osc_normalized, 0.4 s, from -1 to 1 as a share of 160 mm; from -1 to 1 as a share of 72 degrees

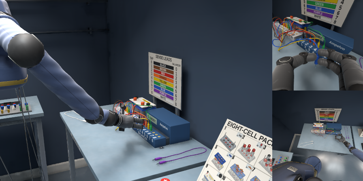R 681 -511 115, 77 47 -42, 56 -82 11, 2, tips 0 -14 159, 15 9 160, -15 11 161. Base. Camera 88 -1854 690, 39 88 -25, 91 -41 -2

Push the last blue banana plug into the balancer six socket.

[0.437, -0.081, -0.008, 0.196, -0.167, -0.019, 1.00, 0.000, 0.007, -0.006, 0.000, -0.012, -0.006, 0.000, -0.007, -0.010, 0.000, 0.000, -0.001]
